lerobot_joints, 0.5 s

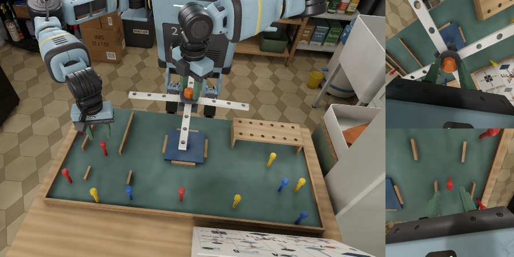R joints 111 43 -101 87 -87 81 29, 543 -268 967, 0 0 -100, 26 -97 0, 42. L joints 136 10 -107 85 -61 82 28, 470 7 1126, 0 0 -100, 65 76 0, 40. Torso joints 471. Base. Camera 1061 30 1630, -66 -1 -75, -8 99 7
{"right_j1.pos": 111.1, "right_j2.pos": 42.6, "right_j3.pos": -101.2, "right_j4.pos": 86.8, "right_j5.pos": -86.9, "right_j6.pos": 81.4, "right_j7.pos": 28.5, "right_grip.pos": 38, "left_j1.pos": 136.4, "left_j2.pos": 10.3, "left_j3.pos": -107.1, "left_j4.pos": 85.5, "left_j5.pos": -60.8, "left_j6.pos": 82.0, "left_j7.pos": 28.4, "left_grip.pos": 36, "t1.pos": 471.5, "forward.pos": 0.0, "left.pos": 0.0, "turn_left.pos": 0.0}

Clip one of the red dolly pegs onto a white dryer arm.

{"right_j1.pos": 111.6, "right_j2.pos": 42.8, "right_j3.pos": -101.0, "right_j4.pos": 87.2, "right_j5.pos": -86.9, "right_j6.pos": 81.7, "right_j7.pos": 28.7, "right_grip.pos": 38, "left_j1.pos": 143.5, "left_j2.pos": 7.8, "left_j3.pos": -116.2, "left_j4.pos": 85.7, "left_j5.pos": -52.2, "left_j6.pos": 75.7, "left_j7.pos": 86.6, "left_grip.pos": 36, "t1.pos": 469.5, "forward.pos": 0.0, "left.pos": -0.1, "turn_left.pos": 0.0}
